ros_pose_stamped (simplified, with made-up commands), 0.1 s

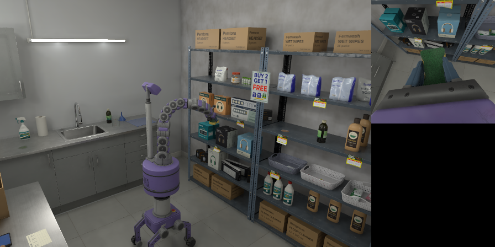R 569 -94 1263, 68 25 -69, 35 -94 0, 46. Base. Camera -1159 -1927 2003, 57 76 -30, 80 -60 0
pose: {position: {x: 0.5685, y: -0.0940, z: 1.2625}, orientation: {x: -0.904, y: -0.164, z: -0.389, w: 0.070}}
gripper: {position: 0.0462}
base: {forward: 0.0000, left: 0.0000, turn_left: 0.000}

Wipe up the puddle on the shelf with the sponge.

pose: {position: {x: 0.5688, y: -0.0945, z: 1.2623}, orientation: {x: -0.904, y: -0.163, z: -0.389, w: 0.069}}
gripper: {position: 0.0448}
base: {forward: -0.0049, left: -0.0168, turn_left: -0.035}
